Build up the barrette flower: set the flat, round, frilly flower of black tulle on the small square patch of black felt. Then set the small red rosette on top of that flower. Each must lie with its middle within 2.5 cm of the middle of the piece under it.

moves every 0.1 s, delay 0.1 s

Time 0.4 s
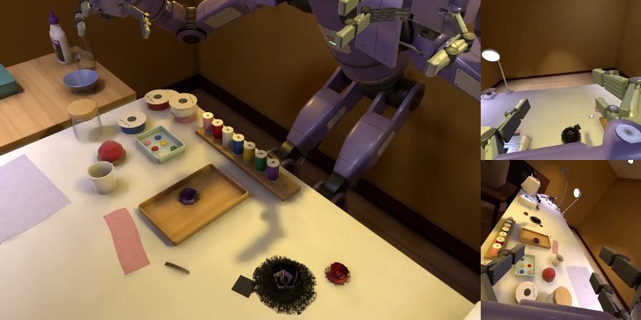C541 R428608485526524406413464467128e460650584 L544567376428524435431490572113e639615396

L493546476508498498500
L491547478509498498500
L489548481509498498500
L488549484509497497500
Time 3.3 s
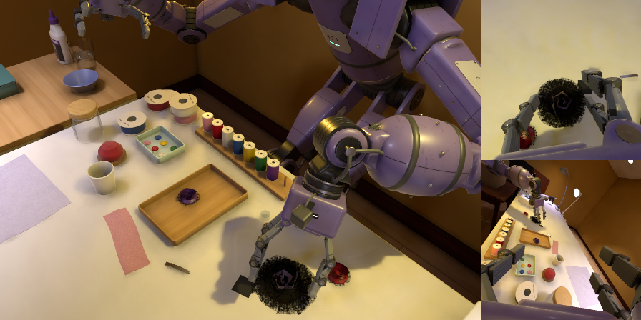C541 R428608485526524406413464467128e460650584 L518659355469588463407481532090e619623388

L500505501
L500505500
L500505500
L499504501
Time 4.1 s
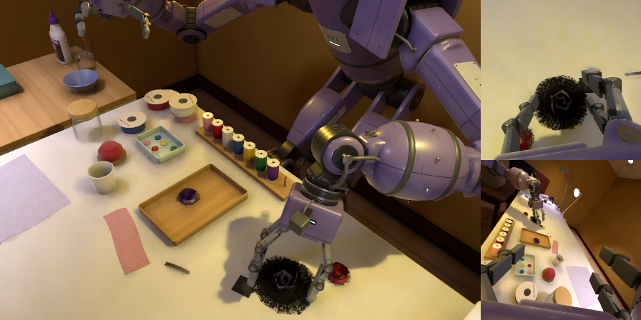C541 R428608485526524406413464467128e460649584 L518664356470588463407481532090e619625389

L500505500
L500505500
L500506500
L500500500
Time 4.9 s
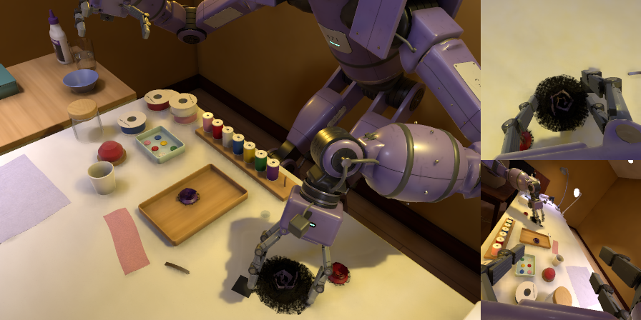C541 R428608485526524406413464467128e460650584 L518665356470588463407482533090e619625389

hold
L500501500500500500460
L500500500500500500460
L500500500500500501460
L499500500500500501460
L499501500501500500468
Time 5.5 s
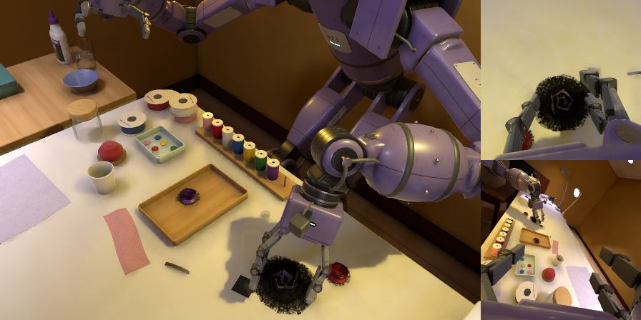C541 R428608485526524406413464467128e460649584 L518665356470588463407482532076e619625389

hold
L501503499500500500497
hold
hold
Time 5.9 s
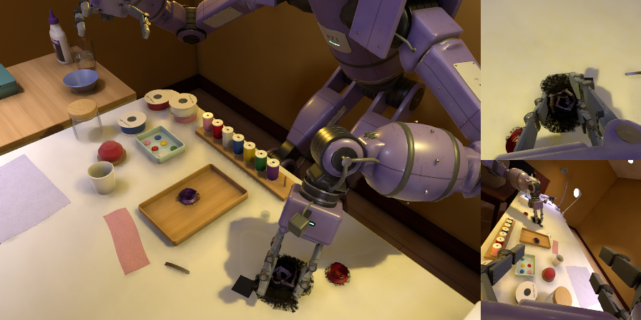C541 R428608485526524406413464467128e460649584 L517665356469588464407481532044e619625389

hold
L501497499
L500490499
L495480499
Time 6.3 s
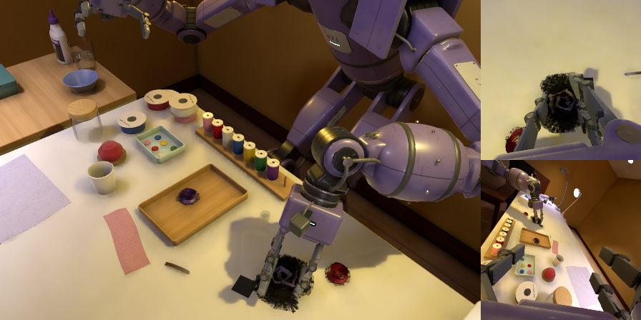C541 R428608485526524406413464467128e460650584 L518664356469588464407481532043e619625389

L489474499499501500500
L480477498
L472483497499501500500
L471495497
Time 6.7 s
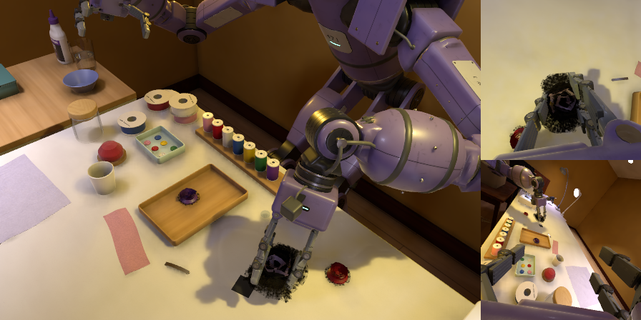C541 R428608485526524406413464467128e460649584 L514656356469588463408481533043e613622385

L476505498499500500500
L484509499499500500500
L491508500
L496506500
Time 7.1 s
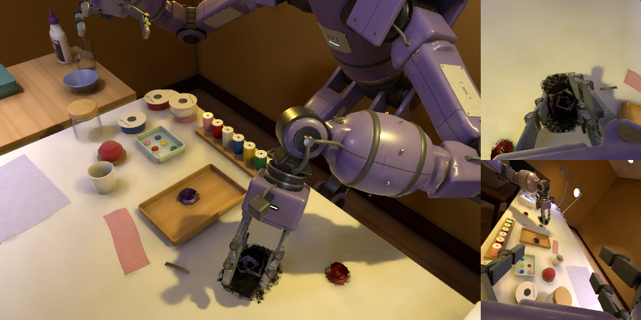C541 R428608485526524406413464467128e460649584 L502655355469587462408482534043e602624383

hold
hold
hold
L499507501500501501500
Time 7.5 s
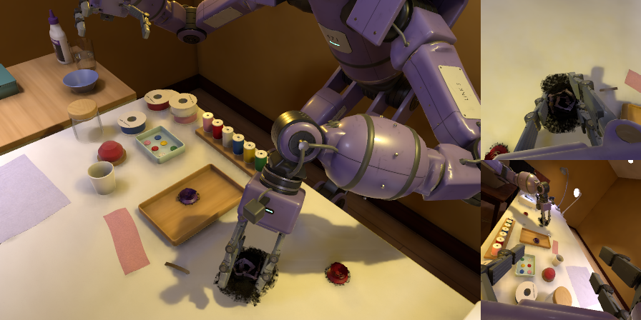C541 R428608485526524406413464467128e460649584 L501657355469587462408482534043e601625383

L499514501e503510504
L500516500500500501500
L499512500500500501537
L500508500
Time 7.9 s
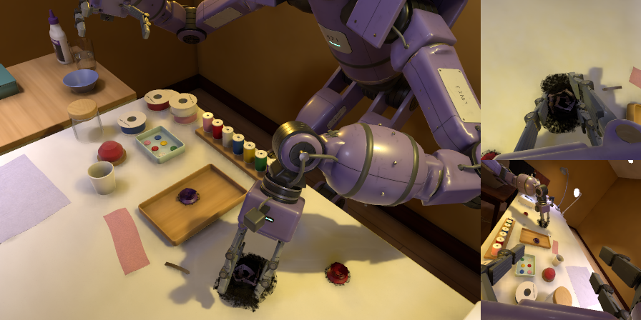C541 R428608485526524406413464467128e460650584 L501661355468587462408481535043e603628384

L500505500
L500502500
hold
hold
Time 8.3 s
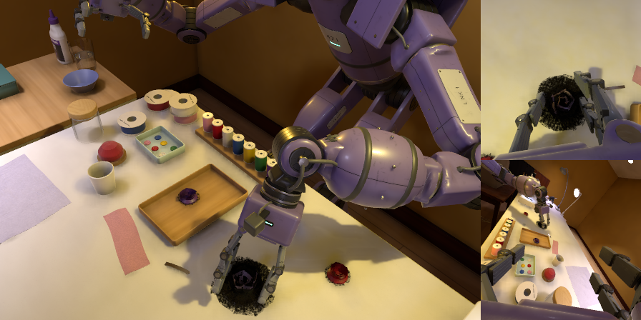C541 R428608485526524406413464467128e460650584 L501664355467587463408480535073e603629385

hold
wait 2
L504490501502499499500
L510480501504498498500
L522475502507497496500
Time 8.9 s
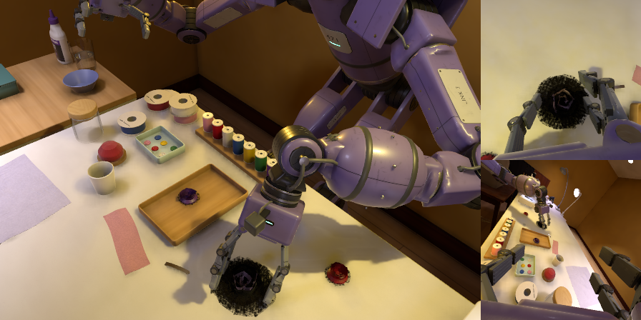C541 R428608485526524406413464467128e460650584 L501662355468587463408481534080e603628385

L534476505509495495478
L544483505510495495500e526482502
L548494506510495495500e532486507
L549503506509495495500e534489510
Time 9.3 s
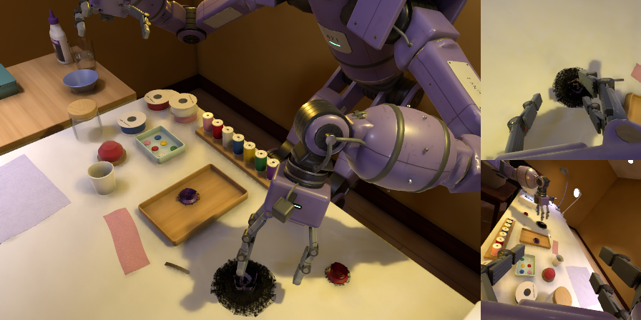C541 R428608485526524406413464467128e460650584 L515652357475593472405483526078e610620384

L548508505508496494500e532491511
L542511505508496494500e527496511
L534511504507496495500e521500510
L524510503
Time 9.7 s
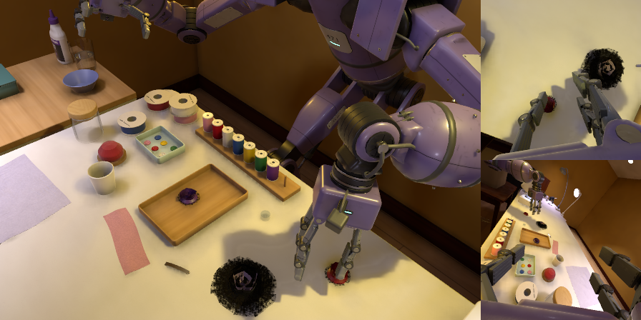C541 R428608485526524406413464467128e460650584 L535655359484597483403487518058e624617388

L516508502502499498500
L508504501
hold
hold
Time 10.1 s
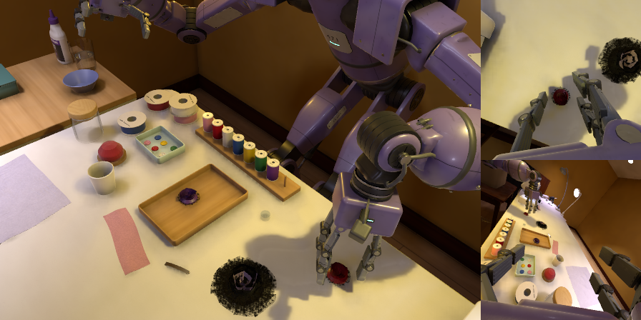C541 R428608485526524406413464467128e460650584 L543658360487598486402489516058e629618391

L502508500
L503516502
L502518502
L501514501499500500460
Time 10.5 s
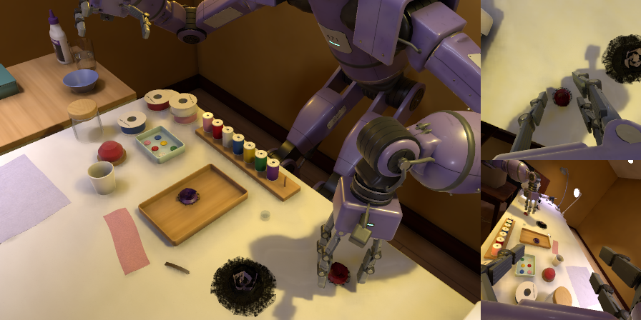C541 R428608485526524406413464467128e460650584 L544661360487598487402489516058e630619392

L500510500
L500505500
L500502500
hold
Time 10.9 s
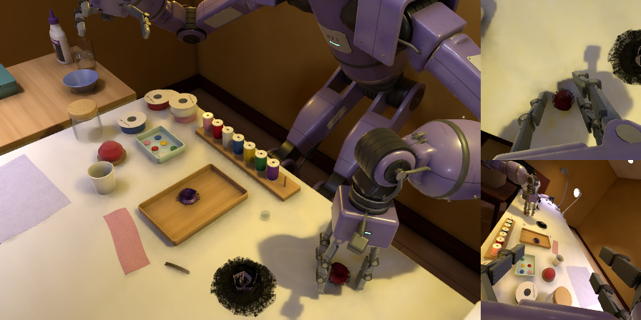C541 R428608485526524406413464467128e460649584 L544666360487598486402490516056e631621393

hold
hold
hold
hold
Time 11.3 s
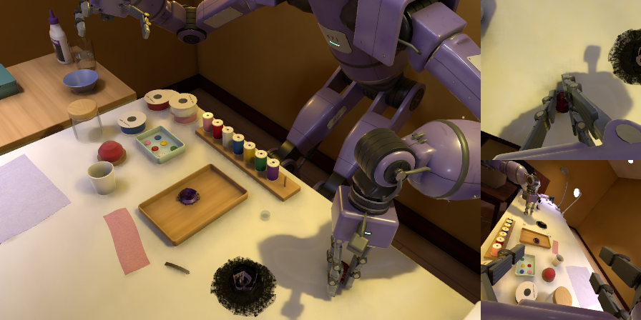C541 R428608485526524406413464467128e460649584 L544666360487598486402489516018e631621393

L497493499
L492485499500501500500
L482478497500502501500
L471476496500502501500
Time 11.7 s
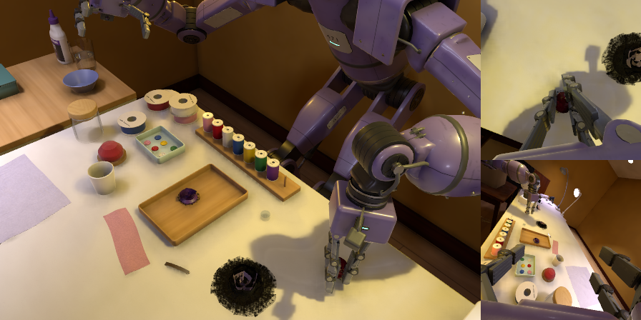C541 R428608485526524406413464467128e460649584 L541662360487598486402489517018e629619392

L460479494499502501500e462495481
L452484493499502501500e452502481
L448491493500503501500e448508484
L448495492500503501500
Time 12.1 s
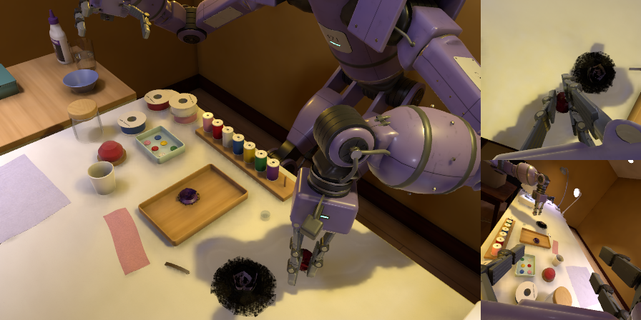C541 R428608485526524406413464467128e460649584 L523653357486598486403489520018e613617384

L453500494499502502500
L462503495499502502500
L473505496
L483504497
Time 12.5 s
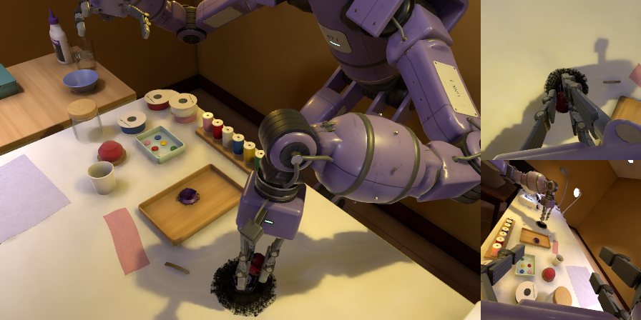C541 R428608485526524406413464467128e460649584 L504654355484598486404488523018e593621380

L492503499499500501500
L497501500
L500501500
hold
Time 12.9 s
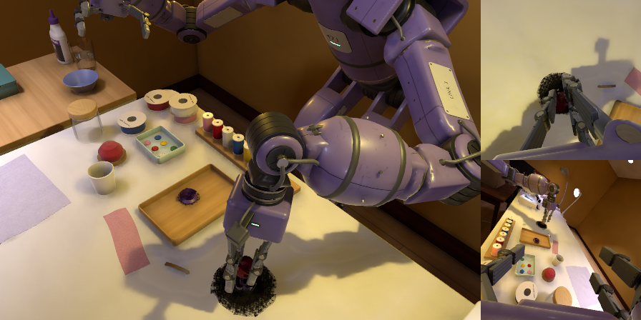C541 R428608485526524406413464467128e460649584 L500655355484598486404487524018e589622380

hold
hold
L500505500
L501510500
L501511500
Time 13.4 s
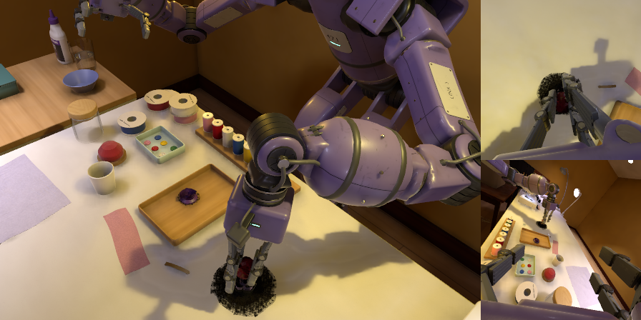C541 R428608485526524406413464467128e460649584 L501655355483598485404487524018e589622380

L500508500500500500532
L499505500
L500503500
hold
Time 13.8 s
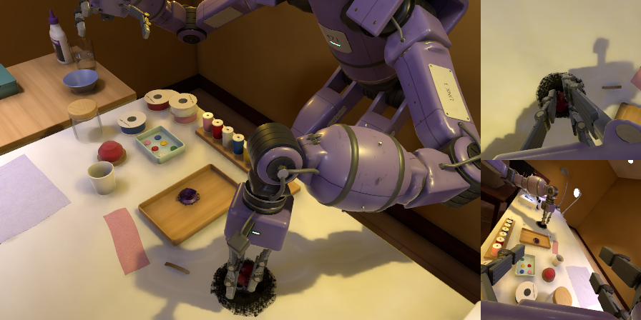C541 R428608485526524406413464467128e460649584 L501659355484598486404487524018e590624381

hold
hold
hold
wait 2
L500491500
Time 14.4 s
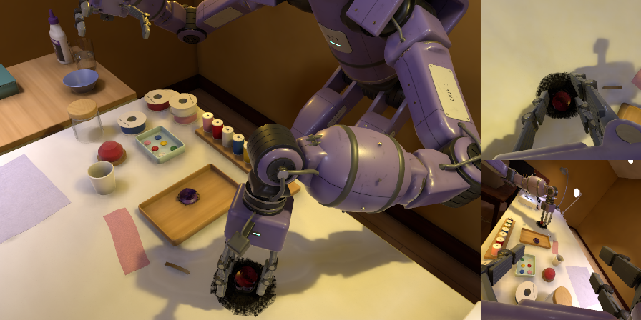C541 R428608485526524406413464467128e460649584 L501660355484598486404487524050e590624381

L500479500499500500540
L501467502497500501500
L502459504495500502500e506473493
L504457505492499504500e512471494
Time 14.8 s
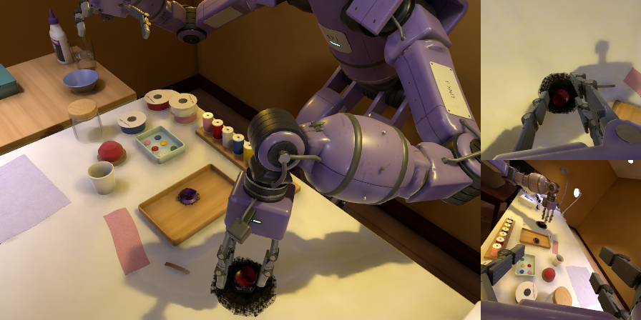C541 R428608485526524406413464467128e460649584 L501653355483597484404487524050e589620380

L505459507490499505500
L505469507491499504500
L504481505493499503500
L502492502
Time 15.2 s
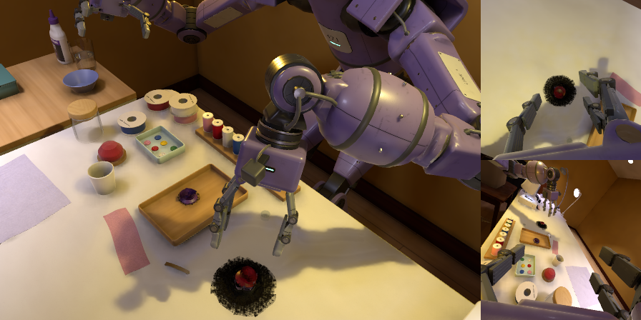C541 R428608485526524406413464467128e460649584 L503634358477593470404484524090e595610378

L500498500499500501500
hold
L500501500
hold
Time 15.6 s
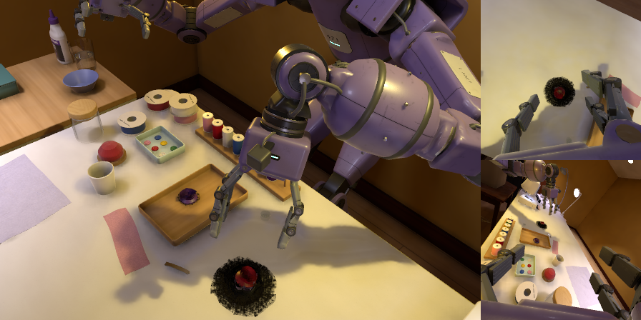C541 R428608485526524406413464467128e460649584 L503632358475591467405483525090e596609378

hold
hold
hold
hold
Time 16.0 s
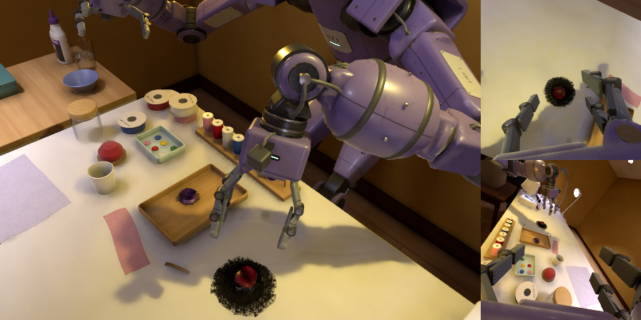C541 R428608485526524406413464467128e460649584 L504632358475591467405483525090e596609378

hold
hold
hold
hold
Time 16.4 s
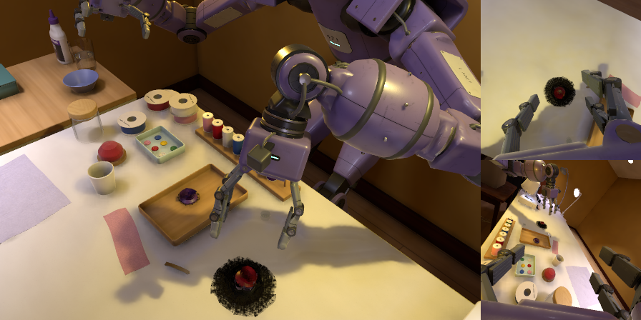C541 R428608485526524406413464467128e460649584 L504632358475591467405483525090e596609378

done
